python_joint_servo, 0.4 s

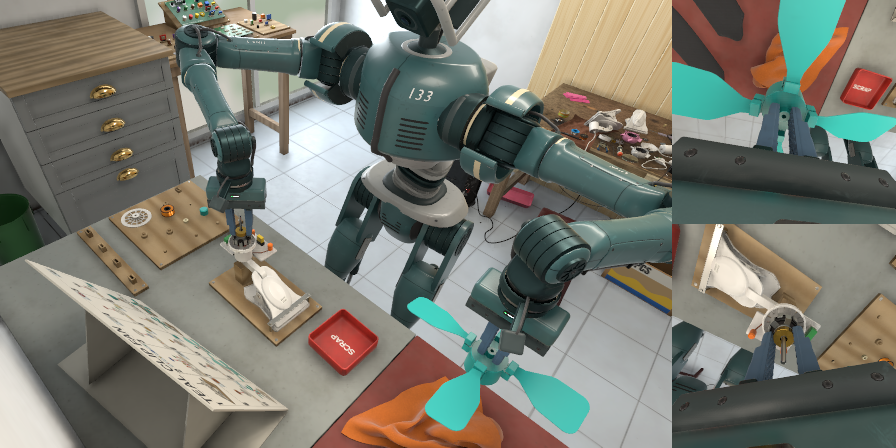R joints 99 36 -105 108 -86 78 -155, 424 -126 970, 0 1 -100, 71 -71 -1, 23. L joints 116 81 -105 107 -82 100 -152, 386 415 1076, 0 -1 -100, 2 -100 1, 13. Torso joints 430. Base. Camera 821 459 1615, -58 -47 -67, -68 73 7
right.servo_j([1.720, 0.636, -1.840, 1.891, -1.506, 1.358, -2.699])
right.gripper.move(0.023)
left.servo_j([2.033, 1.407, -1.830, 1.874, -1.432, 1.738, -2.655])
left.gripper.move(0.013)
torso.move(0.430)
base.move(0.000, 0.000, 0.000)

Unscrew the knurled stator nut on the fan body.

right.gripper.move(0.038)
left.gripper.move(0.000)
